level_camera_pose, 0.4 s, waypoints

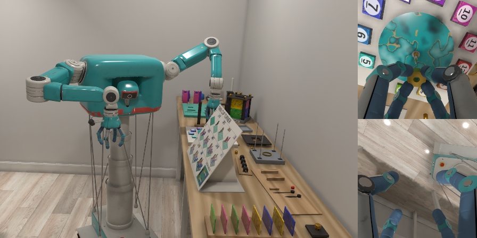R -264 538 1368, 1 100 0, 15 0 99, 67, tips 0 -40 123, 41 0 123, 0 40 123, -40 0 123. L 229 549 1850, -1 100 -1, 40 1 92, 19, tips 0 15 123, 17 0 123, 0 -17 123, -16 0 123. Base. Camera 665, 2 29 96, 100 -6 0
R434635592501600500515500599067t500500500i500500500m500500500r500500500 L557637712499600499540501592019t500500500i500500500m500500500r500500500 B500500500

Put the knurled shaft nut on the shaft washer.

Rt500500499i499500500 L557641712499600499537501593004t500492495i488499494m500512495r513499493
